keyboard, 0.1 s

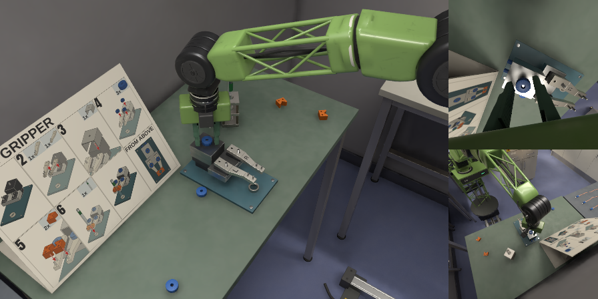R -52 752 728, 0 100 0, 100 0 9, 35. Base. Camera 844, -1 73 68, 100 1 0

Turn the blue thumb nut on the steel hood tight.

-
